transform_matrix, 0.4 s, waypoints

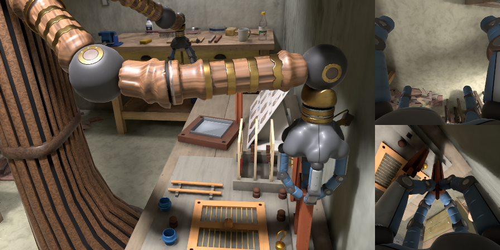R 776 -535 211, 0 0 -100, -13 -99 0, 16, tips 0 -18 177, 18 -1 177, 0 17 178, -17 0 178. L 366 938 106, 0 0 -100, 67 -74 0, 195, tips 0 110 179, 110 0 179, 0 -110 179, -110 0 179. Camera 584 -1123 673, -9 89 -44, 100 7 -7
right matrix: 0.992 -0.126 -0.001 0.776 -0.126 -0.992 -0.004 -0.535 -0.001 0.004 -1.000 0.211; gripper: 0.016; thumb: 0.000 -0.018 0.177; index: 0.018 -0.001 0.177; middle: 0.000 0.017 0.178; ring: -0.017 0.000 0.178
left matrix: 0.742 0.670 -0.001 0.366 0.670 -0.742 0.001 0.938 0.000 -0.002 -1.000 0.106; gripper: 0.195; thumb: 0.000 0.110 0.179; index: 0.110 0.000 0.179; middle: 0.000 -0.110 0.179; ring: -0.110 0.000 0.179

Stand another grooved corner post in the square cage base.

right matrix: 0.992 -0.125 0.001 0.776 -0.125 -0.992 -0.003 -0.535 0.001 0.003 -1.000 0.238; gripper: 0.001; thumb: 0.000 0.010 0.158; index: -0.022 0.002 0.146; middle: 0.000 -0.024 0.145; ring: 0.025 0.000 0.144
left matrix: 0.742 0.670 -0.001 0.366 0.670 -0.742 0.001 0.938 0.000 -0.001 -1.000 0.106
